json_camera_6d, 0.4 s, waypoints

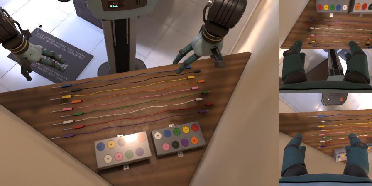R -355 -87 764, 16 42 89, 97 -24 -6, 112, tips 19 -66 131, 19 66 131, -19 66 131, -19 -66 131. L 188 -99 666, -5 42 91, -98 18 -13, 112, tips 19 66 131, 19 -66 131, -19 -66 131, -19 66 131. Base. Camera 906, 5 -42 -91
{"right": {"position": [-0.355, -0.087, 0.764], "rotation": [-0.185, -0.874, 0.449, 0.970, -0.237, -0.062], "gripper": 0.112, "thumb": [0.019, -0.066, 0.131], "index": [0.019, 0.066, 0.131], "middle": [-0.019, 0.066, 0.131], "ring": [-0.019, -0.066, 0.131]}, "left": {"position": [0.188, -0.099, 0.666], "rotation": [0.216, 0.892, -0.398, -0.975, 0.176, -0.134], "gripper": 0.112, "thumb": [0.019, 0.066, 0.131], "index": [0.019, -0.066, 0.131], "middle": [-0.019, -0.066, 0.131], "ring": [-0.019, 0.066, 0.131]}, "base": [0.000, 0.000, 0.000]}

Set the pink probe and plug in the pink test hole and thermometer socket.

{"right": {"position": [-0.331, -0.050, 0.848], "rotation": [-0.554, -0.765, 0.327, 0.808, -0.589, -0.008], "gripper": 0.112, "thumb": [0.019, -0.066, 0.131], "index": [0.019, 0.066, 0.131], "middle": [-0.019, 0.066, 0.131], "ring": [-0.019, -0.066, 0.131]}, "left": {"position": [0.188, -0.099, 0.665], "rotation": [0.216, 0.891, -0.398, -0.975, 0.176, -0.134], "gripper": 0.112, "thumb": [0.019, 0.066, 0.131], "index": [0.019, -0.066, 0.131], "middle": [-0.019, -0.066, 0.131], "ring": [-0.019, 0.066, 0.131]}, "base": [0.000, 0.000, 0.000]}
